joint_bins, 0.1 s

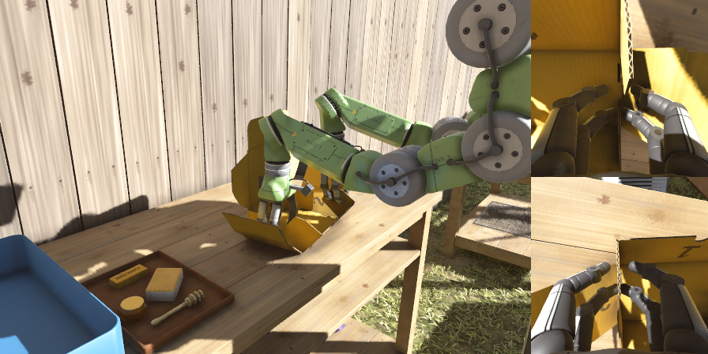R joints -13 -20 67 62 116 154 37, 433 -111 68, -12 0 -99, -1 100 0, 25, tips 18 -20 146, 18 21 147, -18 6 146, -18 -6 146. L joints -11 -13 62 55 47 -131 -31, 490 118 40, 0 0 -100, -1 100 0, 29, tips 19 23 147, 18 -23 146, -18 -7 143, -18 7 143. Torso joints 715. Base. Camera 30 887 480, 51 -80 -32, -84 -54 0

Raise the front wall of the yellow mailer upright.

127 123 126 137 137 116 138 51 128 128 128 128 128 128 128 128 128 128 128 128 128 128 129 128 129 127 129 59 128 128 128 128 128 128 128 128 128 128 128 128 126 128 128 128
